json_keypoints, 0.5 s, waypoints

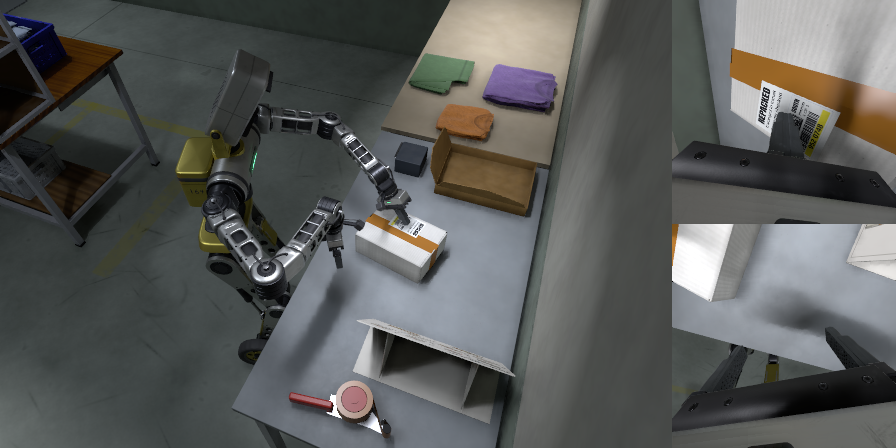R 382 -203 187, 7 1 -100, 17 -98 0, 110. L 618 -22 120, 49 -31 -82, -69 44 -58, 0. Base. Camera 473 -1087 1411, -6 63 -77, 100 5 -4
{"right": {"points": [373.8, -204.3, 307.2, 370.8, -138.9, 187.5, 393.3, -266.8, 187.5]}, "left": {"points": [559.1, 14.8, 217.6, 611.1, -17.7, 113.9, 624.9, -26.4, 125.5]}, "base": [0.0, 0.0, 0.000]}

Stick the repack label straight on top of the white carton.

{"right": {"points": [374.4, -204.4, 306.6, 371.3, -139.0, 186.9, 393.7, -266.9, 186.9]}, "left": {"points": [528.8, 33.8, 221.0, 580.1, 1.5, 116.9, 593.9, -7.3, 128.4]}}
